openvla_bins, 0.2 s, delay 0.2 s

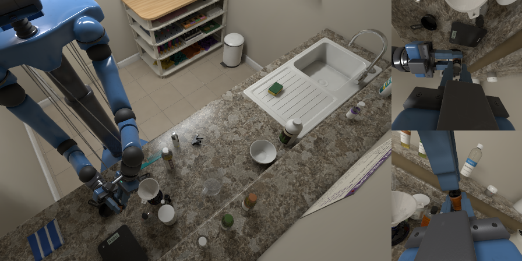R -317 326 920, 76 57 -30, -51 25 -82, 23. L -301 279 897, -33 82 46, 72 53 -45, 20. Base. Camera 1215, -4 -52 -86

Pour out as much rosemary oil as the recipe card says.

128 128 128 128 128 128 46 128 128 127 128 127 127 38 128 128 128
